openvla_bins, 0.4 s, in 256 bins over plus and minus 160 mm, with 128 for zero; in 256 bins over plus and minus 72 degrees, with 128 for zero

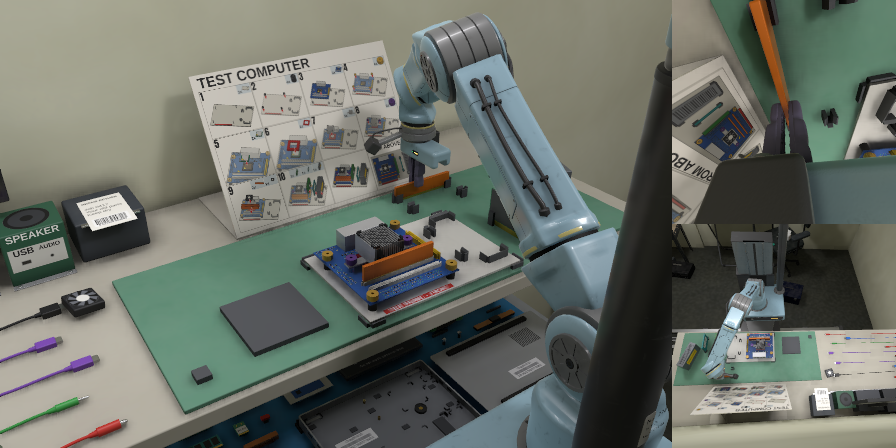R 156 -90 1303, 2 86 50, 52 42 -74, 5. Base. Camera 625, -2 -86 -50

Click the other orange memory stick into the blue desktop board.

124 107 96 128 128 128 0 128 128 128
